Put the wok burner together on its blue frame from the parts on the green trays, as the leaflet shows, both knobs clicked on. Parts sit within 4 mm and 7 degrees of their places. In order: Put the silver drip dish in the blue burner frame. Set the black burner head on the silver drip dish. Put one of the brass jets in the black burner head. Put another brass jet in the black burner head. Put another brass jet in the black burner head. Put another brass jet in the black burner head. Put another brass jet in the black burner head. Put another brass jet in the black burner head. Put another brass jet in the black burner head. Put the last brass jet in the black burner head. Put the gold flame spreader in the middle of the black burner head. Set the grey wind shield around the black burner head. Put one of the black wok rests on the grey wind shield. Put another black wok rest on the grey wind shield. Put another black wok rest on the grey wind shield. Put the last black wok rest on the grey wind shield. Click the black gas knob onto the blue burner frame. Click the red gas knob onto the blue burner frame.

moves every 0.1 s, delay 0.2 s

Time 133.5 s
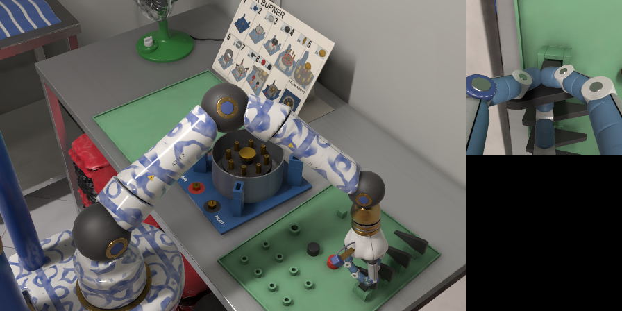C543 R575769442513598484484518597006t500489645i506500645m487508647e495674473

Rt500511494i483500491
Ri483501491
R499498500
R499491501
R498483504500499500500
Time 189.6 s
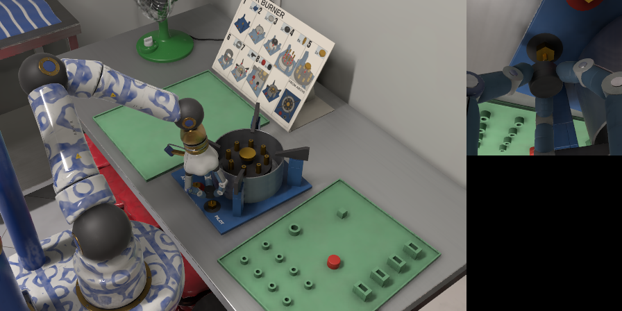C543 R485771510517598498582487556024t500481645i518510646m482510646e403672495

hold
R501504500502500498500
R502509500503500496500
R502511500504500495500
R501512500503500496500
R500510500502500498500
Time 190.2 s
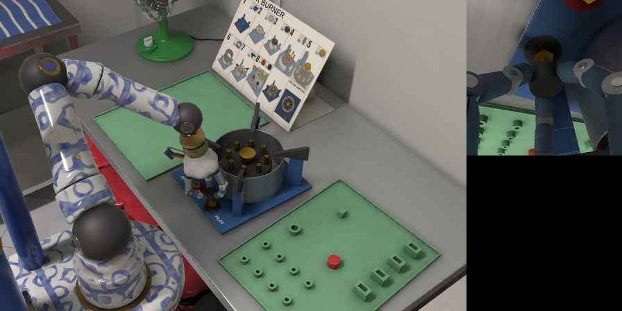C543 R485773510520598501581483556024t500481645i518511646m482510646e403672495

R500508500
R501505500
hold
hold
hold
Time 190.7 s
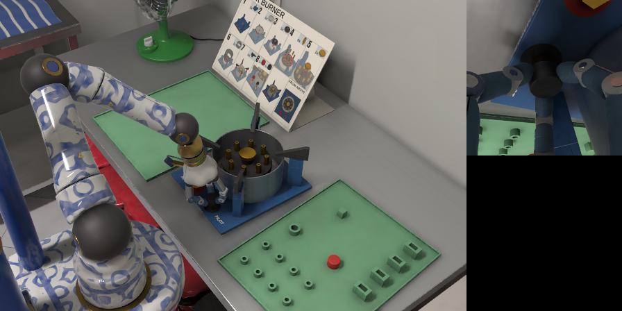C543 R486779510523597504581478555024t500481645i518511646m482510646e404673496

R500503500
R500506500
R500508500
R500508499e499507505
Re498507504
Rt500522488i471482480m531482478
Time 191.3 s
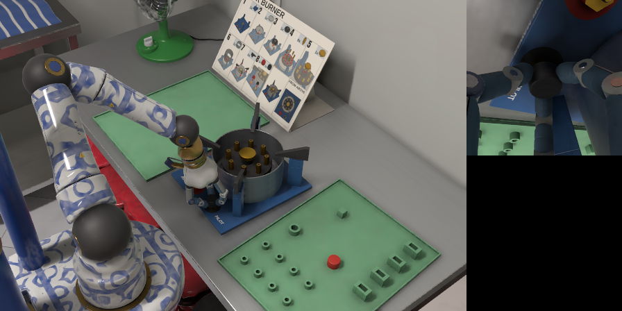C543 R486780510524597504581478555024t500481645i517511645m482510646e405674497

R500503500
R500499500
R500496500
R500495499
R500495499t500521488i474484482m528484481
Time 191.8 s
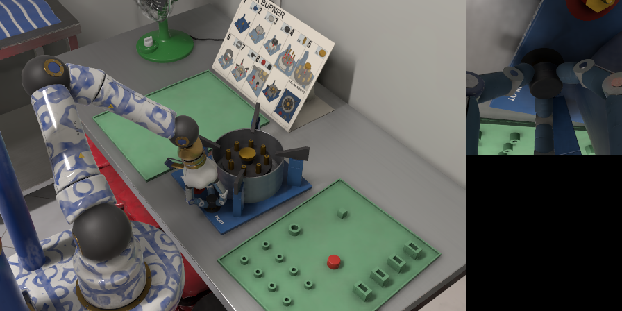C543 R486780510523597504581478555024t500481645i517511645m482510646e404675496

Rt500524486i471483479m530483478
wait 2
R499497500t500513494i484491491m517491491
R499498500t500499500i499500500m501500500
Ri501500500m499500500
Rt500499500i501501500m499501500
R500500499t500499499i501501499m499501499
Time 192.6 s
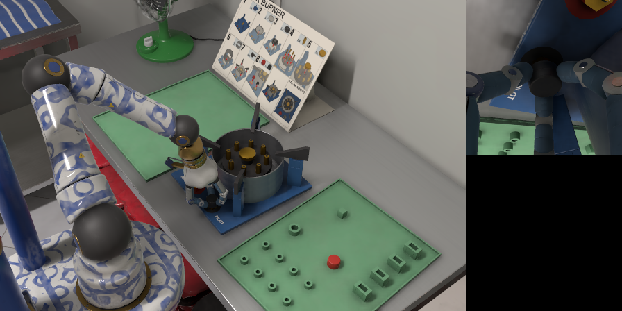C543 R486780510523597504581478555027t500479646i519511646m481511647e404674497

Rt500498499i502501499m499501499
R500500500t500496500i503502500m497502500
Rt500497500m498501500
R500498500m497502500
R500491500t500498501i502501501
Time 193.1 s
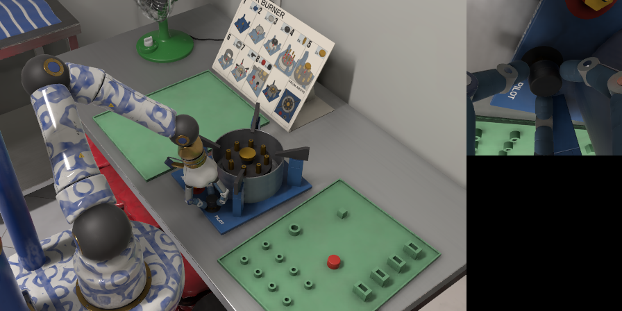C543 R486779510523597504581478555034t500475645i522513645m478512646e404674496

R500482500t500496501i504501501m496502500
R500469500t500495501m497502500
R500458500i503501500e487487483
R500451500e485488481
R501448500i501501500e488488481
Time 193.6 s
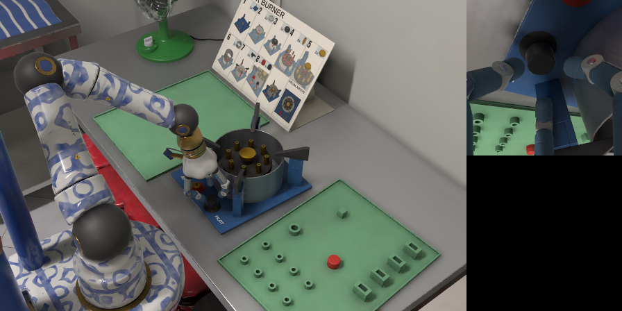C543 R486767510523597504581478555044t500470646i526514647m474515646e401669491

R505451498499497500500e495486483
R511458494498493500500
R523473487497484500500
R535487480495475501500
R544495475495469501500
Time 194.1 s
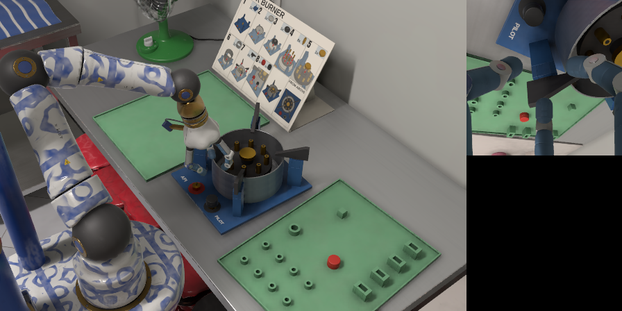C543 R490744507523597505573479565045t500469646i527515647m474515646e402660482

R547499472495467501500e558472488
R547504471495466500500e559478488
R546508472496467499500e558484488
R546514473497467499500e558492491
R544520474497468499500
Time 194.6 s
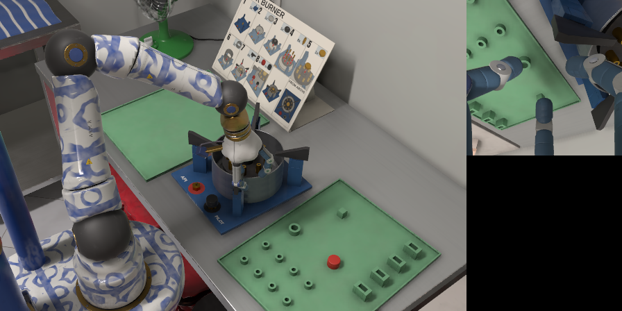C543 R512744494518598508529487595045t500469646i527515647m474515646e426648477

R543524475497469499500
R543526475498470499500
R542526474498470498500e554516500
R542526474499469498500e552519498
R542526475499469498500
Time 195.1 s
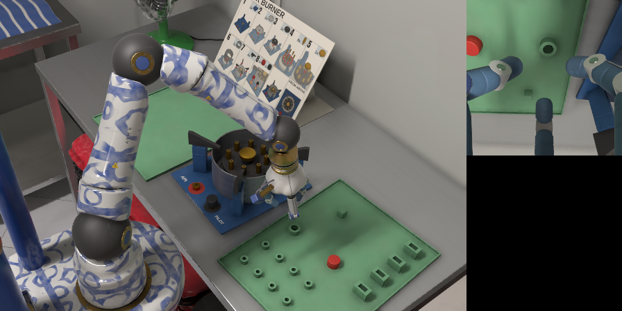C543 R537757479512599512467493594045t500469646i527515647m474515646e462650474

R542526475499471498500
R537524478500474498500
R530520482500478498500
R522515487500483498500
R514510492500489498500e516507487
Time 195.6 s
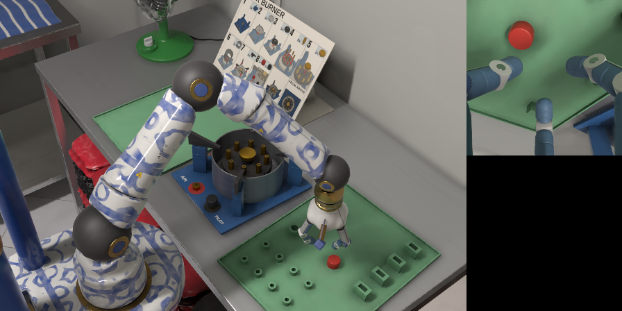C543 R556769468508599515428495569045t500469646i527515647m474515646e483660470

R506505496e508501489
Re502499495
hold
hold
R501508500
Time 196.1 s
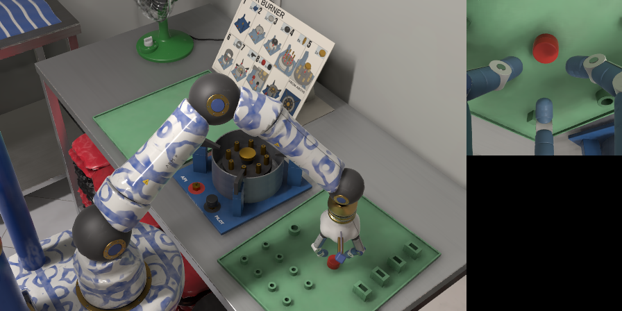C543 R561772464507599515419497559045t500469646i527515647m474515646e491663465

R501516500e509504492
R501523500e513506488
R500524499t500502500i498499500m502499500e513508489
R500522500t500505500i496498500m504498500e512508490
R500517500e510505490
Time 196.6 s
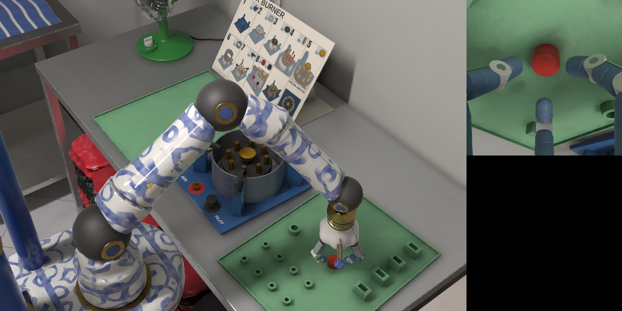C543 R561781464507599515419497559045t500470646i526515647m474515646e496666461

R500508500t500505500i496498500m504498500
Rt500505500i496498500m504498500
Rt500505500i496498500m504498500
R500500500t500505500i496497500m504498500
Rt500505500i496497500m504498500
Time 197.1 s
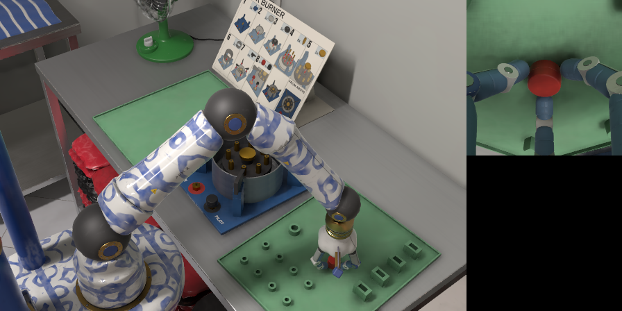C543 R561785464508599515419497559032t500477646i521512647m479512646e498668459

Rt500501500i499499500m501499500
Rt500510495i487492493m512492494
Rt500520489i475485484m524486485
Rt500526485i468481477m531482478
hold
R499496500t500524486i470482479
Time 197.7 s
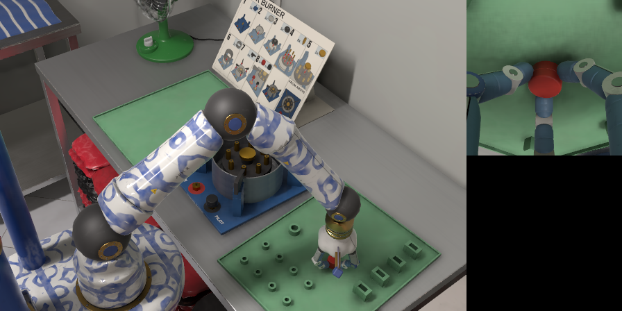C543 R562785464508599515419497559025t500481646i518511646m482510646e498668459

R498488501m530484479e495492493
R492480506500499500500e489484493
R483474512e480479499
R474471519500498500500e472475505
R467471523500498500500
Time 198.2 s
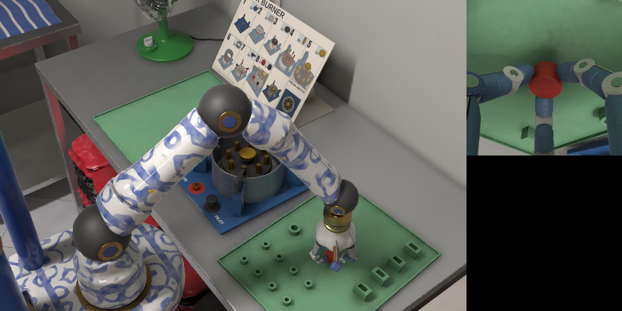C543 R558778467508598516419497558024t500481645i518511646m482510646e493661457

R464472525500498501500
R462473526500497501500
R462473527
R462472526500498501500
R462472526500497501500
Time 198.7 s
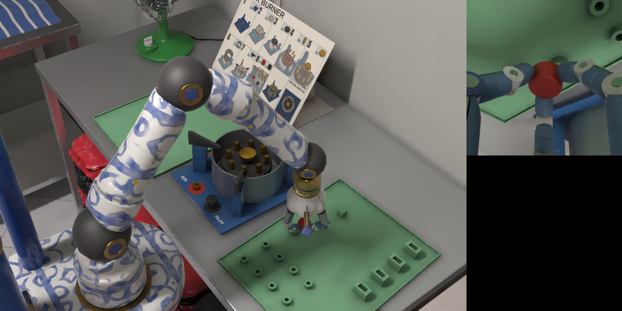C543 R541765479508598516417498555024t500481645i518511646m482510645e478650459

R462472526
R462473526499498501500
R463474526499497501500
R466478524
R470484521500498501500
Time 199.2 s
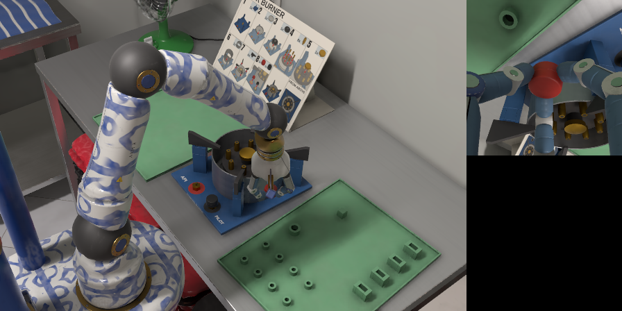C543 R519749494507598516414498551024t500481645i518511646m482510645e456639454

R470490521500498501500
R467496524500498501500
R464499525500498501500
R462500526500498501500
R464503525500498500500
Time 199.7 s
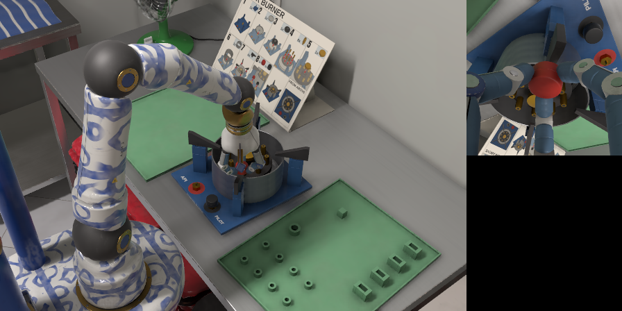C543 R502744507506599516413497549024t500481645i518511646m482510645e449637451

R466507523501497500500
R466513523e492502513
R463517525500498501500
R464524525500498500500t500523487m531485479
R471532520500498500500
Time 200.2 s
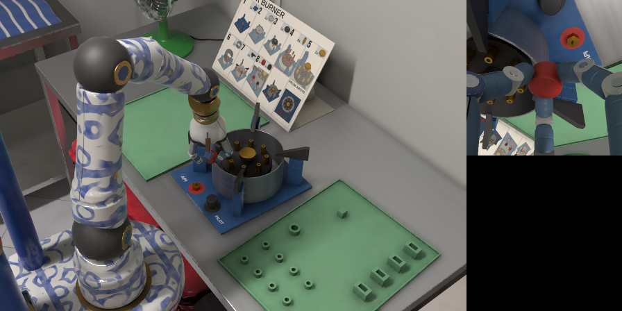C543 R485748518505598517411497546024t500481645i518511646m482510645e445637454

R481537512
R492540505
R498535501
R501525499
R501514499
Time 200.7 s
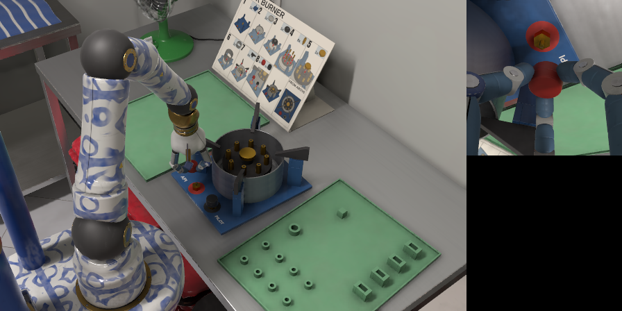C543 R474768526505599516410498544024t500481645i518510646m482511645e446644471

hold
hold
hold
R502504499501500499500
R504509499502500497500
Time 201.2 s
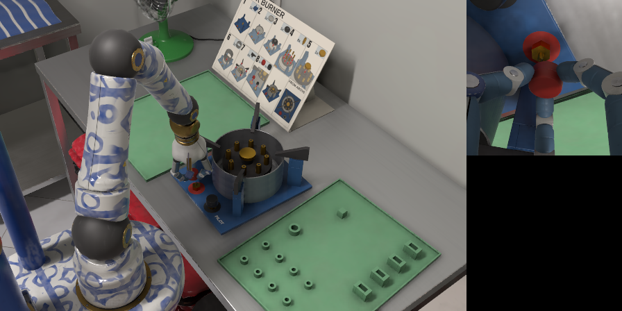C543 R474772526505599516410497544024t500481645i518510646m482511645e447645473

R505511499502500496500
R504511500501500497500
R502510500501500498500
R501509500
R500505499
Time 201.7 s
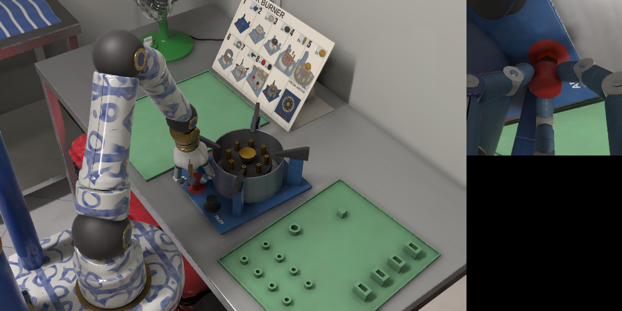C543 R476777526509598518410500544024t500481645i518510646m482511645e448647476

hold
hold
R500504499
R500507499i470483479
R500508500
